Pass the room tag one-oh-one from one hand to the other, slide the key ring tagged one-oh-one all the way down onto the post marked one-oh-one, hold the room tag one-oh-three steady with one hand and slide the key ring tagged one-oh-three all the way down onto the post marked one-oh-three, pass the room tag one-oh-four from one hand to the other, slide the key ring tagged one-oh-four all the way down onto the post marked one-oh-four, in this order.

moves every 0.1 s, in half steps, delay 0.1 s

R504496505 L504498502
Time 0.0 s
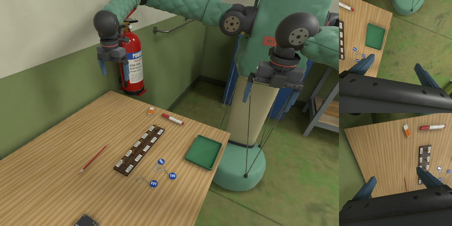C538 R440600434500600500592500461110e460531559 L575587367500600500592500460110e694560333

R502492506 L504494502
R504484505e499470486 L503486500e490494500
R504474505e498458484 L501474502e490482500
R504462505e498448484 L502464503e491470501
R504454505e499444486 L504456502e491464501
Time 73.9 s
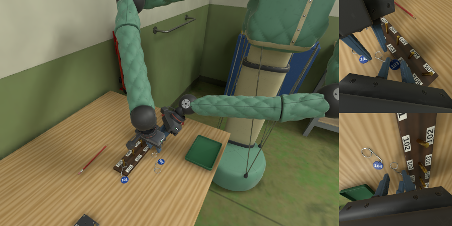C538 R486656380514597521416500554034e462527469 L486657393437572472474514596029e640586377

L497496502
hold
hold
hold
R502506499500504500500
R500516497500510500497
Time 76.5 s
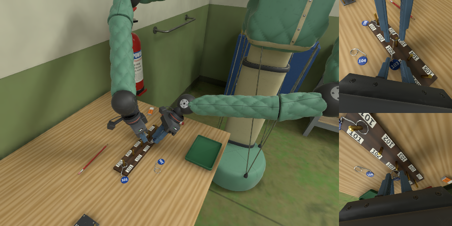C538 R473649388522597514447501585024e456523485 L484657393437572472474514596029e639586378

hold
hold
hold
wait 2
R503496500
hold
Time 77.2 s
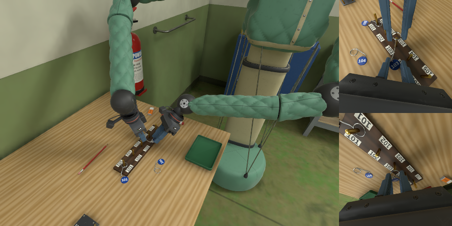C538 R472649389522597514447500585024e456523486 L484657393437572473474514596029e639586378

R500498500
R497502500
R498512497498502501500
R499524498e510522473
R500530500e512524472
R500534500e513530471
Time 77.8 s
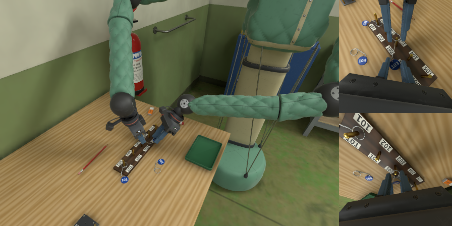C538 R471653388522597513448500585024e457524484 L484657393437572473474514596029e639586378

R503532500e513532471
R503524500e512528472
R504512502500500500510
R504502502
hold
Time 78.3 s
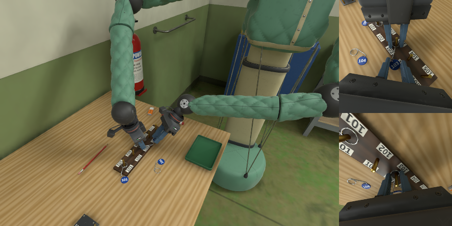C538 R471661388522597513448500585024e458528481 L484657393437572473474514596029e639586378

R501496502
R501490502
R501482502
R503464500
R504444502
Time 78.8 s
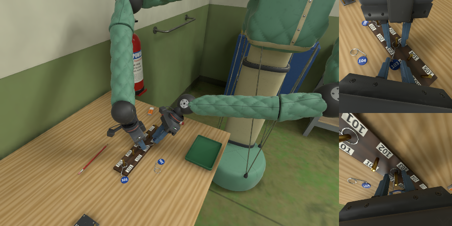C538 R471659388522597513448500586034e458528482 L484657393437572473474514596029e639586378

R501434494500502500500e497478500
R494434482500506503500e501478487
R488444457501512504500e509488464 L503498500500502497500
R479458431500518507500e517502438 L503500498503506493500
R473470416501522509500e524508421 L504500492506514488500
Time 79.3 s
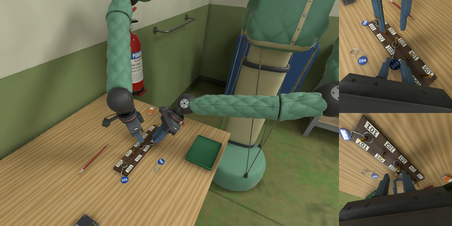C538 R469644383521597512452500588034e457520483 L485657393437573473475514596029e639585378

R472472414500522510500e527510421 L505500486510520480500
R476472419500522510500e529510427 L508502487511524475500
R478474429500520510500e530510429 L509500489510524473500
R483478446499516508500e526514434 L509502489510524473500
R491482464499510506500 L509500489512526472500
